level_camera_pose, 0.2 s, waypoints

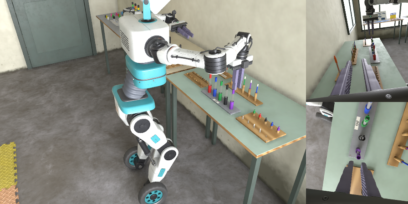R 408 729 1265, 0 100 0, 87 0 49, 20. L 224 648 1841, 51 24 -83, -85 0 -52, 26. Base. Camera 890, -2 54 84, 100 4 0
R602682566500600500587500549020 L556662710551524417415500448026 B500500500

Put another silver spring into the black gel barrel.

R607683554500600500587500549020
